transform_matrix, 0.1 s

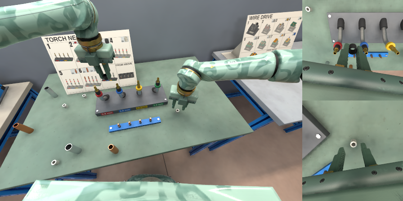R 459 -127 55, 1 0 -100, -21 -98 0, 39. L 506 198 206, 0 1 -100, 0 -100 -1, 18. Base. Camera 163 2 507, 59 1 -81, 2 -100 0
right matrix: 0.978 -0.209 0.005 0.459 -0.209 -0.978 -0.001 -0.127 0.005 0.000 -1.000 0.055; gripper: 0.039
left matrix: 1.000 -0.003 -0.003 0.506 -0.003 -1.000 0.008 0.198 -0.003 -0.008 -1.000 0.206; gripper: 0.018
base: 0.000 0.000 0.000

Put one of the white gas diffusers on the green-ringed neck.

right matrix: 0.978 -0.209 0.006 0.459 -0.209 -0.978 0.000 -0.127 0.006 -0.002 -1.000 0.055
left matrix: 1.000 -0.004 -0.001 0.507 -0.004 -1.000 0.003 0.148 -0.001 -0.003 -1.000 0.220; gripper: 0.000
base: 0.000 0.000 -0.001
